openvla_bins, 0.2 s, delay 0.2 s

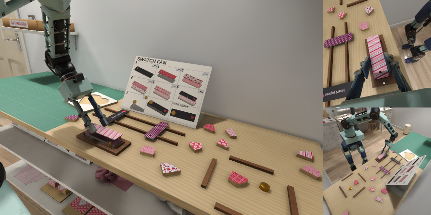R -240 62 683, 50 87 5, -48 32 -82, 44. Camera 413, 7 -91 -40

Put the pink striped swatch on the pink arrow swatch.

128 131 129 128 128 128 64
